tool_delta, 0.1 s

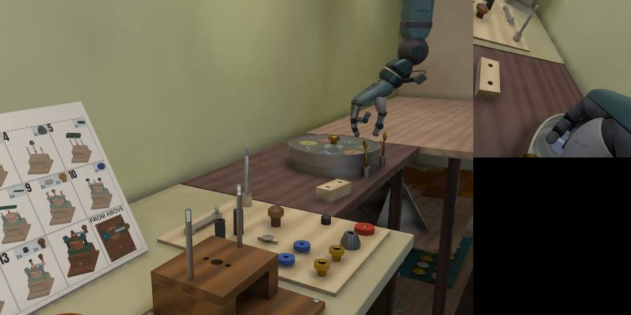R 341 263 1242, 1 100 0, -100 1 -3, 20, tips 15 22 124, 15 71 126, 7 43 74. Base. Camera 1250, 0 26 97, 100 1 0

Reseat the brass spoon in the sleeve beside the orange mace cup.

R500500508500500500496t500505500i500494500m500500500 B500500500
